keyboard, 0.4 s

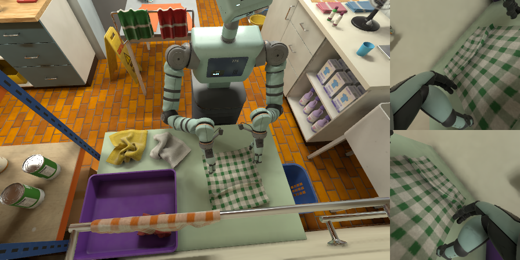R 80 816 286, 1 100 -2, 18 -2 -98, 57, tips 13 5 105, 18 75 105, 3 76 105. L 294 817 335, 0 100 -1, -14 1 99, 57, tips 13 -6 105, 18 -76 105, 3 -75 105. Base. Camera 1716, 1 86 50, 100 -1 0

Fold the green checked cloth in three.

R> a6 f6 w28 x8 thumb 0 6 0 index 0 -5 -1 middle 0 -4 0 L> a5 f6 w26 q1 x7 thumb 0 3 0 index 0 2 0 middle 0 3 1
